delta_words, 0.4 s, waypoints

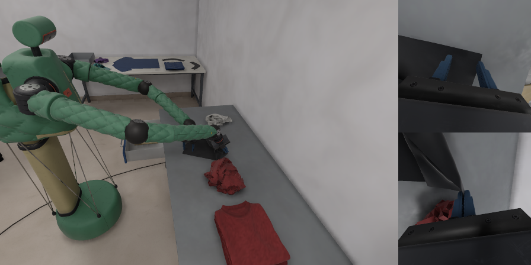R 237 901 1049, 51 85 12, 83 -52 18, 2. L -25 967 1132, 0 100 0, -97 0 23, 54. Base. Camera 1814, 3 58 81, 100 -5 0

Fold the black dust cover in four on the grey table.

R right 0 close 2 L right 2 down 17 near 1 tipaway 0 B500500500
